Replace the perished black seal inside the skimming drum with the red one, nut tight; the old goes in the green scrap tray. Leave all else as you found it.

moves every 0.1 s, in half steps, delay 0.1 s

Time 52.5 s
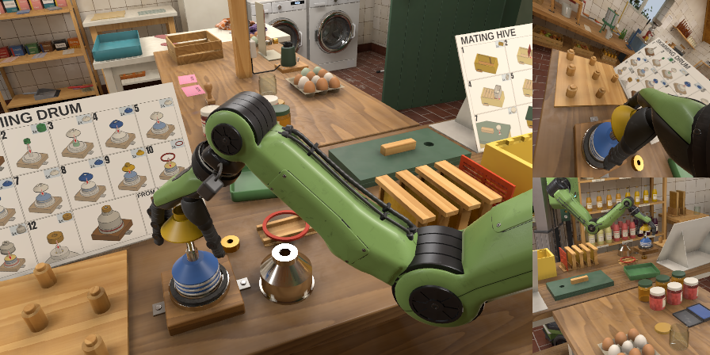C532 R461589363500600500408500539088t515497626i521599626m504601625r488597622e541580332

R500486500
R500460500
R502438512503502501500
R509432532506502499500i499499500
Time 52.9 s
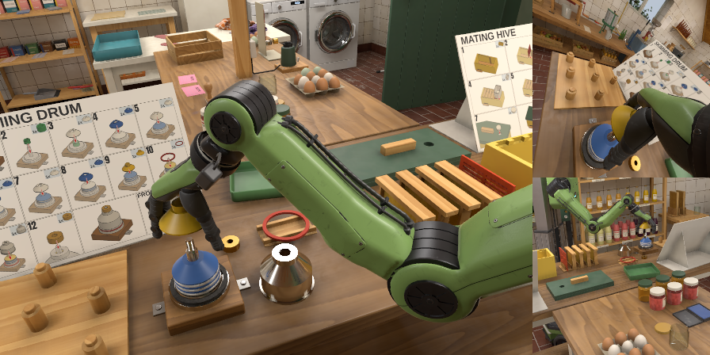C532 R461582364500600501408500539088t515497626i521599626m504601625r488597622e538578334

R518446556510504494500
R525472580516504491500
R529494596518504492500
R532500601520504491500
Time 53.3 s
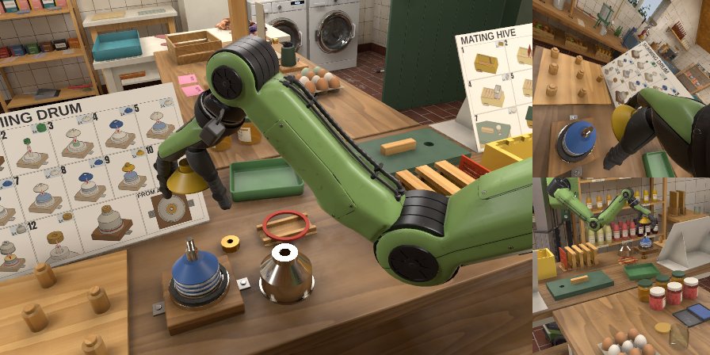C532 R467575382505599512409500542088t515497626i521599626m504601625r488597622e538573344

R532500601520502491500
R531498600520502491500i501499500
R531500600520500491500
R532500601522500490500t500502500
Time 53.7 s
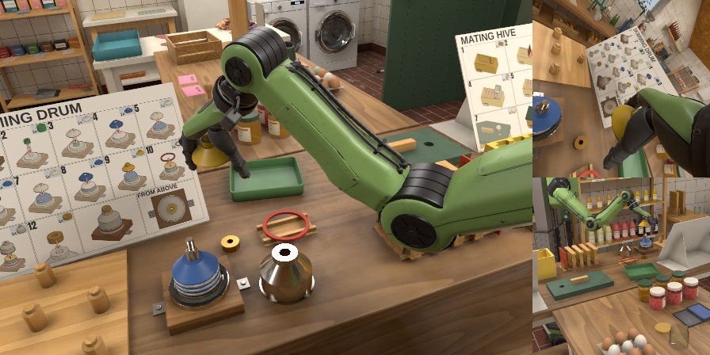C532 R473575402512596526410500543087t515498626i521598626m504601625r488597622e543569354

R534502600522498490500m500499500r500502500
R534500600520498491500i499500500
R533500599520498491500t500495499i500501499m500498500r500502500
R526500582517498493500t500499500i499500500m500499500
